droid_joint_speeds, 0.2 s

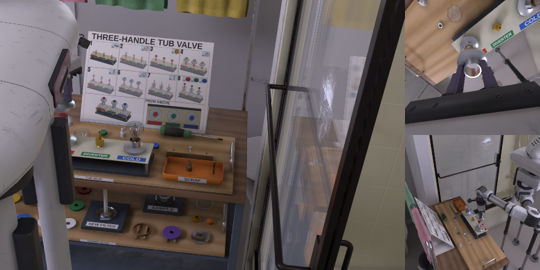R joints -50 104 74 126 69 94 -47, 591 -99 1062, 0 0 -100, -53 -85 0, 31. Torso joints 671. Base. Camera -644 -339 1700, 85 -10 -52, -8 -99 7

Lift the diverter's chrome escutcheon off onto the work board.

[-0.65, -0.18, -0.03, 0.12, 0.11, 0.10, 0.54, 0.75, 0.000, 0.000, 0.000, 0.00]
